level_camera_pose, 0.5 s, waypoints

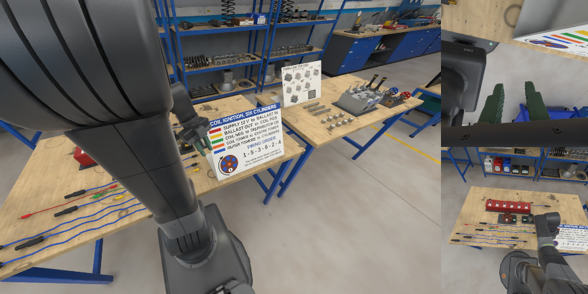R -56 431 392, 36 92 -17, 67 -12 74, 27. Base. Head -24 46. Camera 655, 0 72 69, 100 0 0
R486608348536592483567488574027 B500500500 E500500

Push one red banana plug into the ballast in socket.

R440617342554583489536489593027
